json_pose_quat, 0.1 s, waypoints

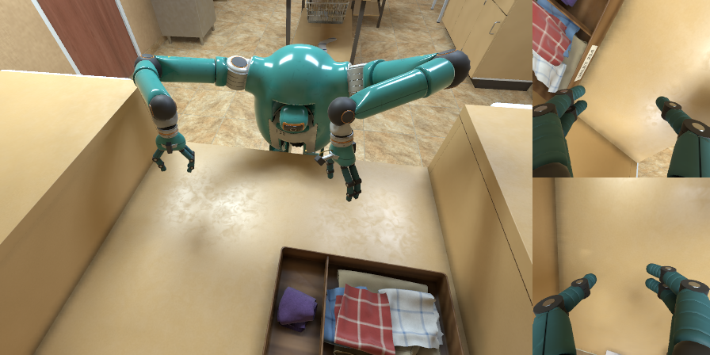R 460 -353 185, 9 -10 -99, -34 93 -13, 69, tips 0 -44 146, 12 43 147, -12 42 147. L 463 197 217, 20 15 -97, -79 -56 -25, 99, tips 0 58 146, 12 -58 147, -12 -57 147. Base. Camera 1010 120 878, -62 -17 -77, -22 98 -5
{"right": {"position": [0.460, -0.353, 0.185], "rotation": [0.036, -0.177, 0.982, -0.059], "gripper": 0.069, "thumb": [0.000, -0.044, 0.146], "index": [0.012, 0.043, 0.147], "middle": [-0.012, 0.042, 0.147]}, "left": {"position": [0.463, 0.197, 0.217], "rotation": [0.111, -0.880, 0.458, -0.056], "gripper": 0.099, "thumb": [0.000, 0.058, 0.146], "index": [0.012, -0.058, 0.147], "middle": [-0.012, -0.057, 0.147]}, "base": [0.000, 0.000, 0.000]}

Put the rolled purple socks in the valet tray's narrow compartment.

{"done": true}
